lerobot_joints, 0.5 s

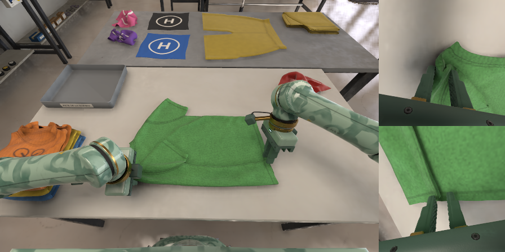R joints 56 49 -61 107 127 -132 10, 388 -256 28, -33 1 -94, 94 0 -33, 18. L joints 51 47 -74 140 84 -123 37, 326 167 26, 20 1 -98, 98 1 20, 24. Torso joints 290. Base. Head 0 54. Camera 159 0 515, 59 0 -81, 0 -100 0
{"right_j1.pos": 56.4, "right_j2.pos": 49.0, "right_j3.pos": -60.7, "right_j4.pos": 106.6, "right_j5.pos": 126.6, "right_j6.pos": -131.7, "right_j7.pos": 10.2, "right_grip.pos": 16, "left_j1.pos": 50.5, "left_j2.pos": 46.8, "left_j3.pos": -74.3, "left_j4.pos": 140.4, "left_j5.pos": 83.8, "left_j6.pos": -123.3, "left_j7.pos": 36.8, "left_grip.pos": 22, "t1.pos": 289.7, "forward.pos": 0.0, "left.pos": 0.0, "turn_left.pos": 0.0, "pan.pos": -0.1, "tilt.pos": 54.0}

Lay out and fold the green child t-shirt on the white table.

{"right_j1.pos": 59.5, "right_j2.pos": 51.0, "right_j3.pos": -60.6, "right_j4.pos": 110.0, "right_j5.pos": 127.6, "right_j6.pos": -131.9, "right_j7.pos": 12.4, "right_grip.pos": 19, "left_j1.pos": 60.6, "left_j2.pos": 47.5, "left_j3.pos": -72.1, "left_j4.pos": 140.5, "left_j5.pos": 101.5, "left_j6.pos": -126.2, "left_j7.pos": 39.6, "left_grip.pos": 27, "t1.pos": 289.8, "forward.pos": 0.1, "left.pos": 0.2, "turn_left.pos": 0.0, "pan.pos": -0.1, "tilt.pos": 53.9}
